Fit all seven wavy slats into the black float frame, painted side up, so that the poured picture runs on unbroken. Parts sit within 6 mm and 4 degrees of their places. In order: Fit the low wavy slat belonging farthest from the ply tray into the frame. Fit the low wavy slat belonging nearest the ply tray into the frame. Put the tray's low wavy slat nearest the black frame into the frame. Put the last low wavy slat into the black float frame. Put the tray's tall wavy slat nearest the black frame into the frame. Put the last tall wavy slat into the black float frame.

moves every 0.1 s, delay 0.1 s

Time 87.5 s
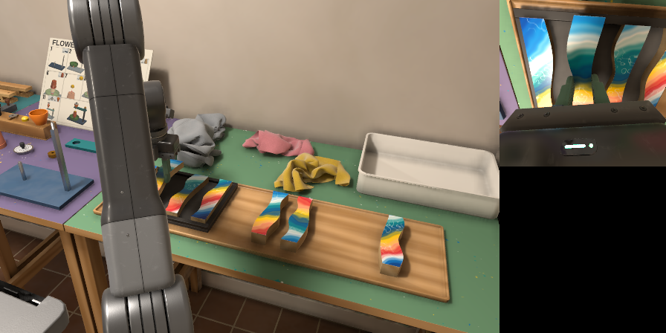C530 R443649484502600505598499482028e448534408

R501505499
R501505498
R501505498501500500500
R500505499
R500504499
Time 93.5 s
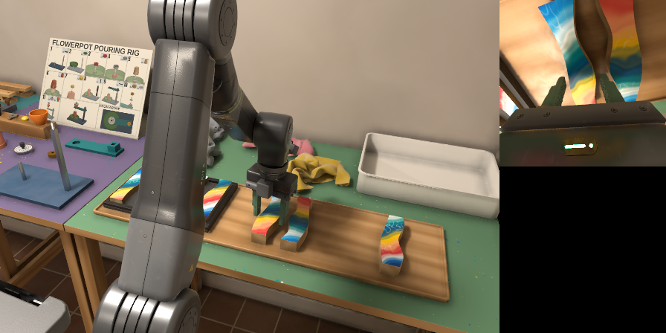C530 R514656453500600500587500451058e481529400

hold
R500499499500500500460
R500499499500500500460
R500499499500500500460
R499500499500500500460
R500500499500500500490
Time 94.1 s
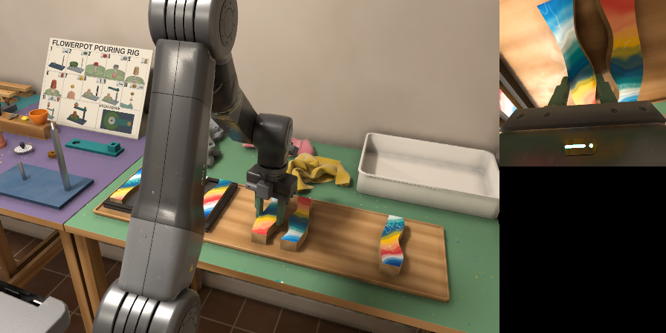C530 R514656453500600500587500451044e481529400

R500499499500500500490
R500499499500500500490
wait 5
R499492499
R498482500
R493471502
R485466504500500499500
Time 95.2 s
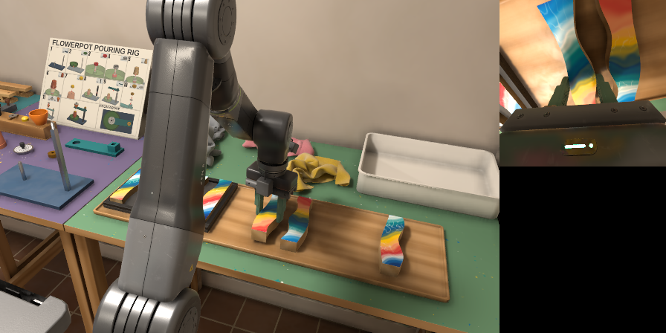C530 R514651453500600500587500451044e479526395

R471469510
R458477515499500498500
R448488518499500497500
R442496520499500498500
R439500521499500498500
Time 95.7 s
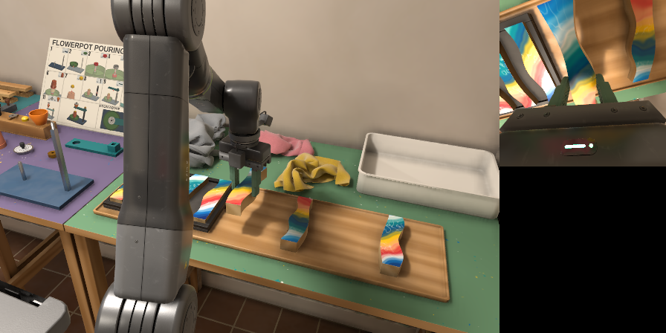C530 R496639459504600499587496451044e471524391

R439501522499500498500
R439502521500500498500
R439504521500500498500
R439504521499500498500
R440505521499500498500
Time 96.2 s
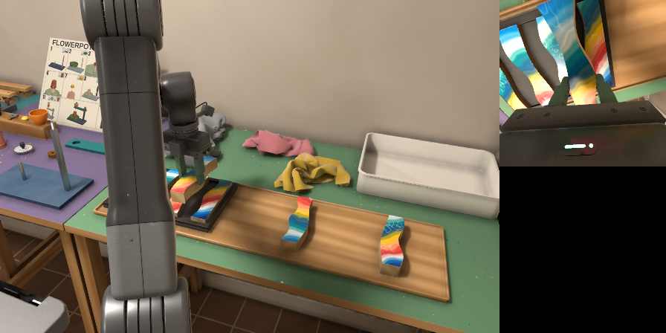C530 R463640471509600497587491451044e457527398

R444505520500500498500
R451504517500500498500
R464502512
R478501507500500500500
R490500503
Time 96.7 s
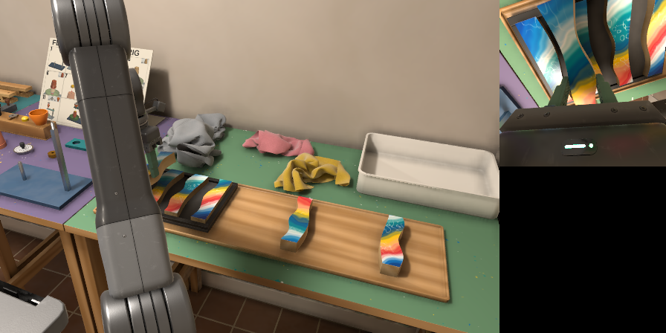C530 R435642481513599496586486451044e443534407

hold
hold
hold
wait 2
R502498499
hold
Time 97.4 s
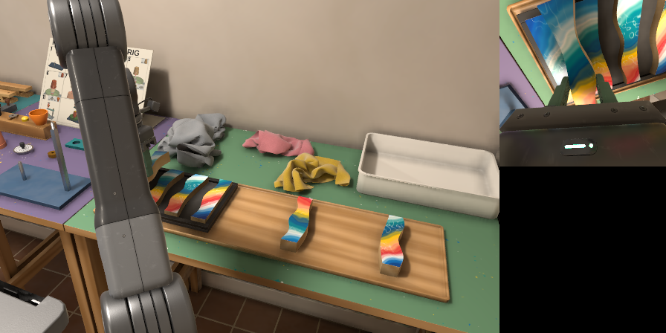C530 R432643482513599496586487451044e441535407

hold
hold
R501500498
R501502498
R500504499
R500505500501499499500
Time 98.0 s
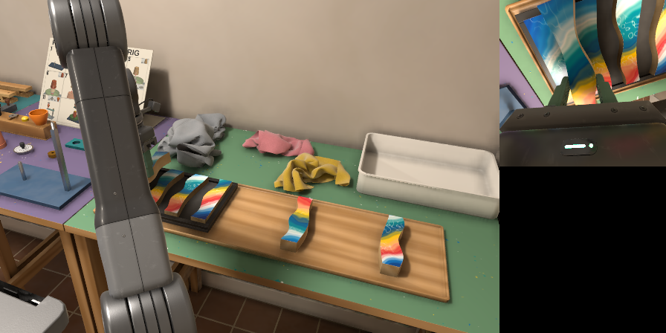C530 R433643481513599496586487451044e441536408

R501505499
R501504498
R501505499
R500505499
R500505499
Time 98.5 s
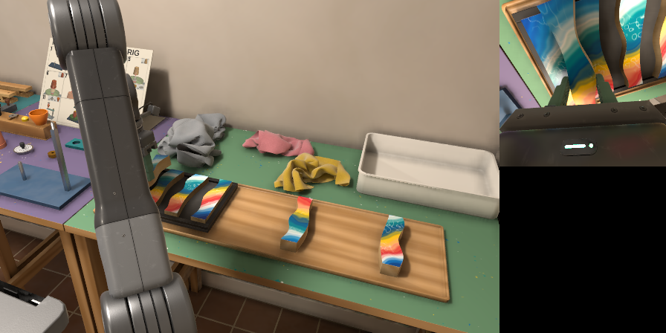C530 R433646482514599497586486452044e441536409

R500503499
R500501499
R500500499501500502500
R500500498502500506500
R502500499503500508500
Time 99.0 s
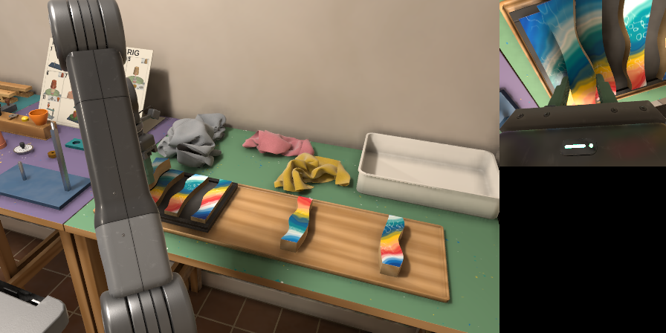C530 R432649482511599497587489452044e441536409

R503501499503500509500
R502502499503500507500
R501501500504500503500
R501502500504500499500
R501503499503500499500
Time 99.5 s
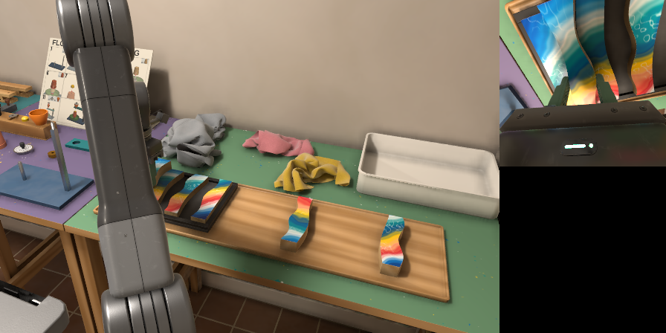C530 R433650482500600502587501451044e444535408

R500503497502500499500
R500501496
R500501496500500500500
R500501498498500501500
R501502499497500501500
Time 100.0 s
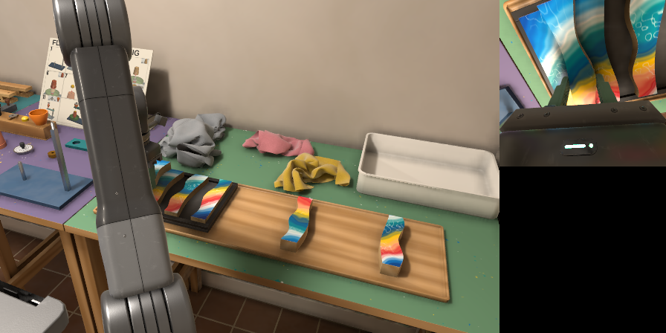C530 R433652481502600505587501451044e443534407

R501503500497500501500
R501502500498500501500
hold
hold
hold
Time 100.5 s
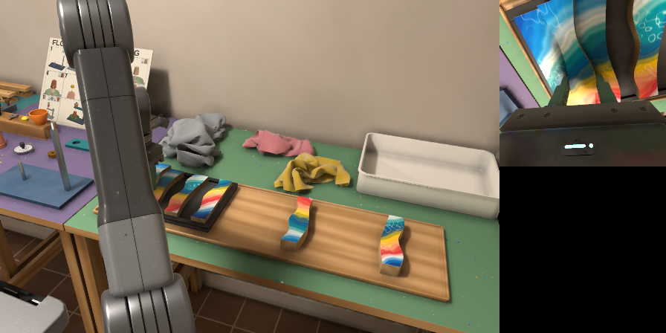C530 R433653481500600501587500451044e443536410

R500500499500500500514
R500500499500500500511
hold
hold
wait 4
R502492498
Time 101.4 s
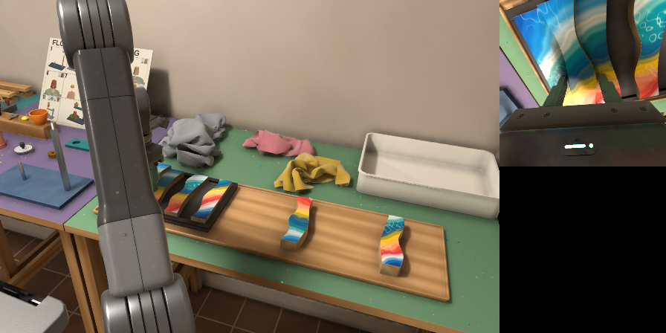C530 R433653481500600501587500451055e443536410

R504484497500500500507
R513475495500499500500
R525471491500498500500
R540475486500497500500
R550481482500496500500
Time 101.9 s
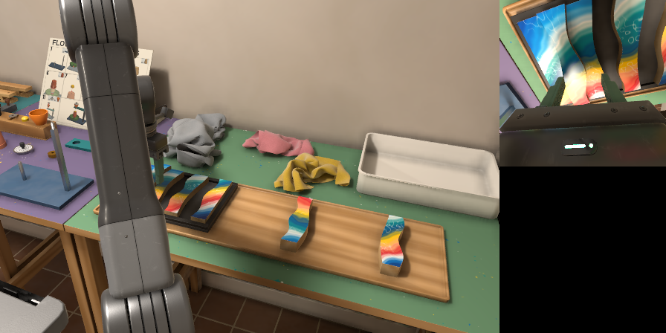C530 R439644480500600501588500453062e448532404

R556490480500495500500
R559496480500495500500
R561500480500495500500
R561500479499495500500
R561500479499495499500
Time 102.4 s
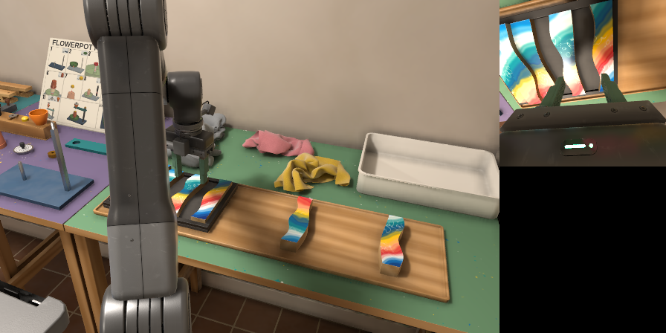C530 R472639469499600501592501462062e464525394

R561500479500495499500
R561501479500496499500
R561501479500496499500
R561502480500495499500
R560502480500495500500
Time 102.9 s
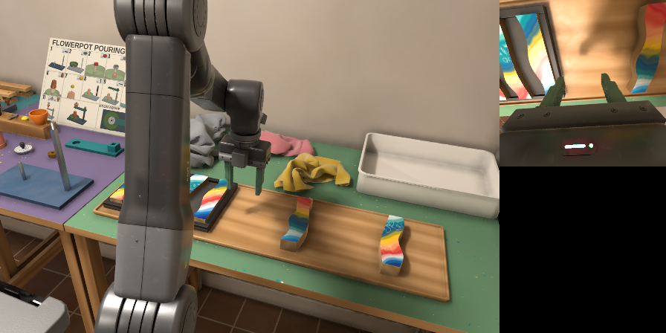C530 R502640459499600500595501469062e474524392

R555502481499495500500
R548502483499496499500
R536502488500497499500
R523500492
R511500496500499499500
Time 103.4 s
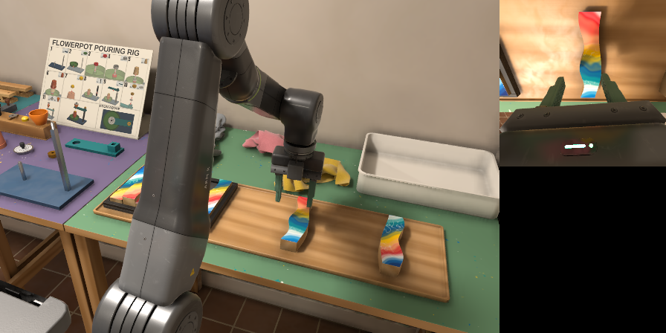C530 R530641450499600500597501477062e486526392

hold
hold
hold
hold
hold
hold
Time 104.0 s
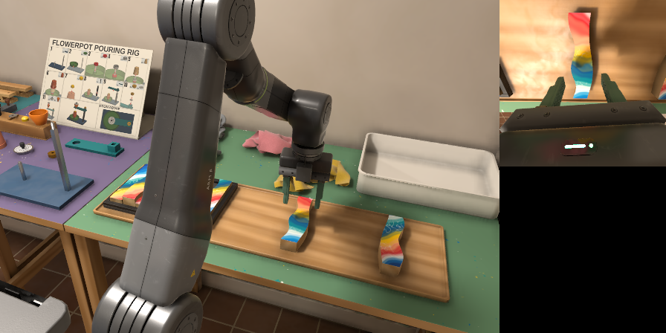C530 R532641450500600500597500478062e486526392

R498499500
hold
hold
hold
R499506499
R499513499
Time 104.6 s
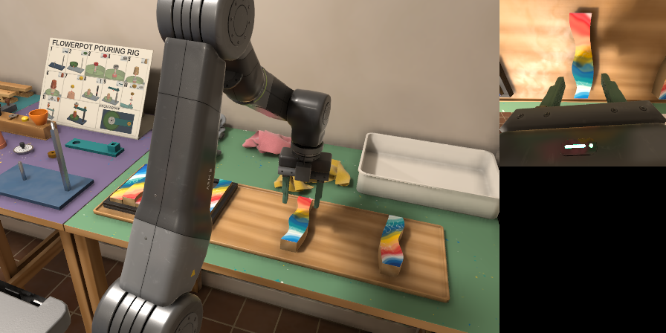C530 R532641450500600500597500478062e486526393

R500518499
R500520500
R499521499
R499520499
R500515499
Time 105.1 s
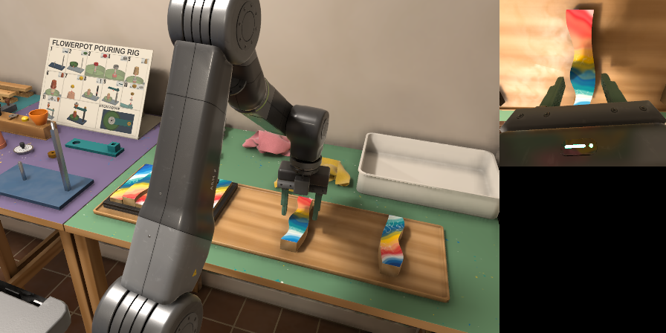C530 R532651450500600500597500478062e489529398

R500509499
R499504499
hold
hold
R500499499500500500460
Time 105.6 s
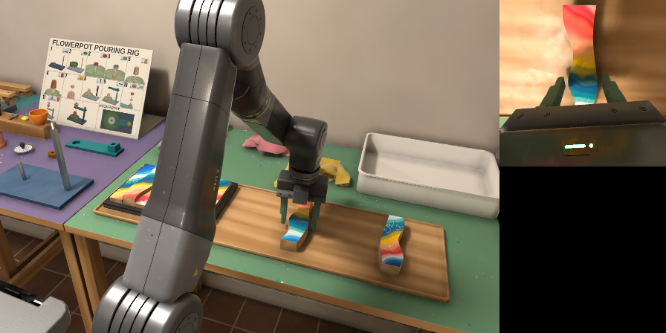C530 R532656450500600500597500478062e490531400

R500499499500500500460
R499499499500500500460
R499499499500500500460
R499500499500500500490
R500500499500500500490
R500500500500500500490
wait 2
R499499499
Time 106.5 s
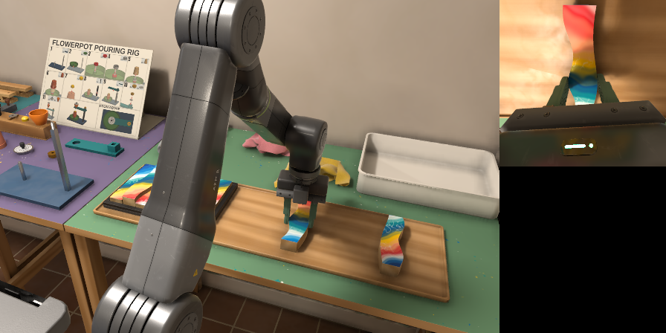C530 R532656450500600500597500478047e490531401

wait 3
R500492499
R499482500
R496471501500496500500
R491465503501491500500
R484469505501483500500
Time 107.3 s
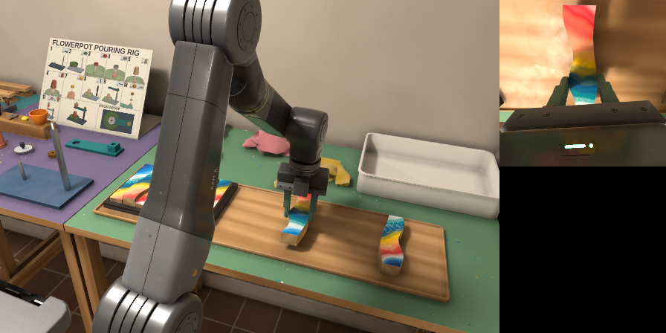C530 R531647450500600500598500482047e486527394

R477478508500475501500
R472489512499469502500
R469496513500465502500
R467499513500463502500
R466499512500463502500
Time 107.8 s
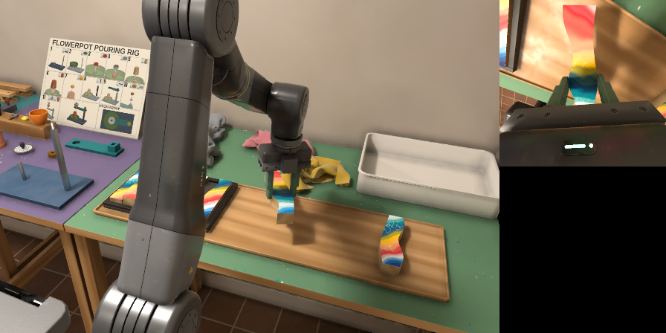C530 R519639455498600499596502528047e481525392

R466499512499463502500
R467499512499463501500
R467499513499463501500
R467499513499463502500
R468499512499463502500
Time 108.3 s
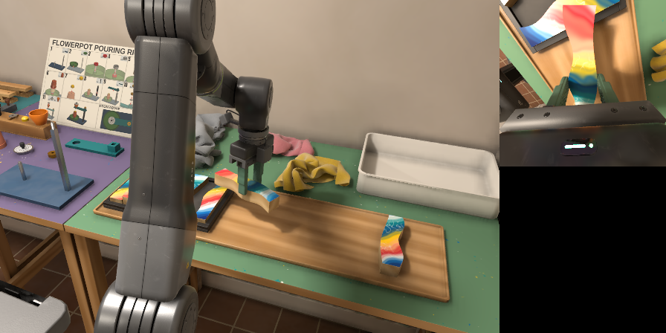C530 R500639462497600495554506584047e474526396

R468499512499463501500
R468499513499463500500
R468499513499463500500
R468500512498463501500
R468500512498463500500
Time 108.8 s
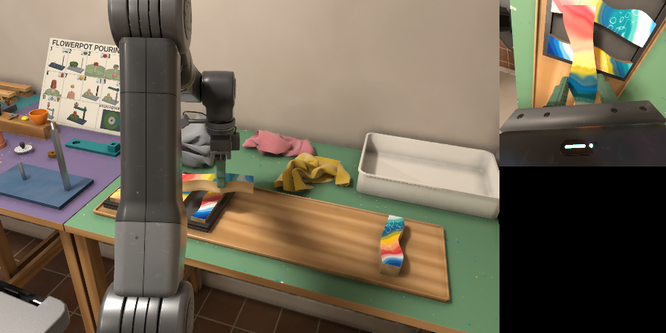C530 R483639470501600491486509599047e466528400

R469502513499463500500
R469503513499463500500
R469504513499463499500
R469504513499464499500
R472503512499467500500
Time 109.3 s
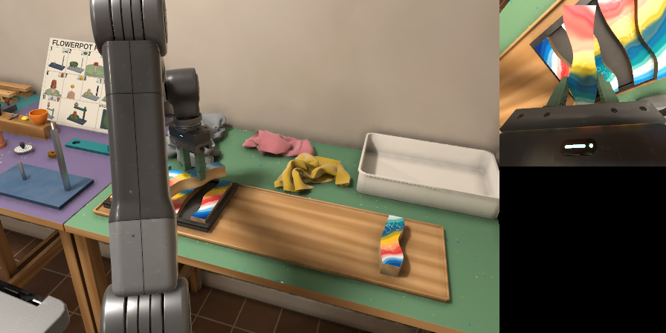C530 R465641477509599491426512566047e457531405

R475503510499471500500
R482502508500478500500
R488501505500486500500
R495499501501493500500
hold
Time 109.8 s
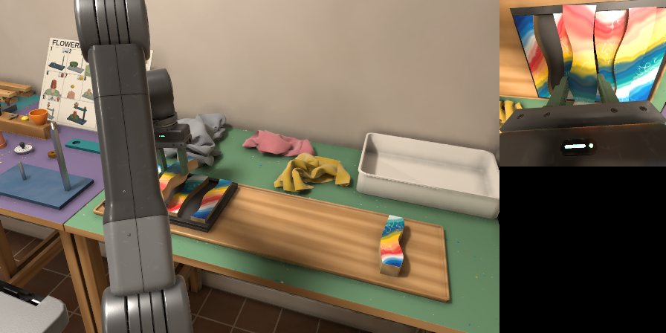C530 R453643483513599495404514524047e450534409

hold
hold
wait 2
R501499498
R502499498
hold
